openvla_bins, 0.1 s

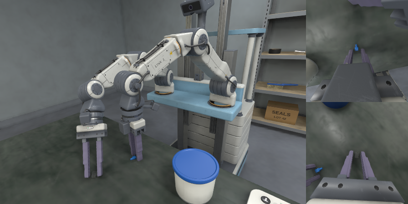R -174 205 464, 10 98 -18, -99 9 -7, 24. L -55 174 532, 5 93 36, -61 -25 75, 25. Camera 363, -5 -93 -36

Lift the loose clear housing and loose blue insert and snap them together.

128 128 128 128 128 127 76 128 128 128 128 128 128 78
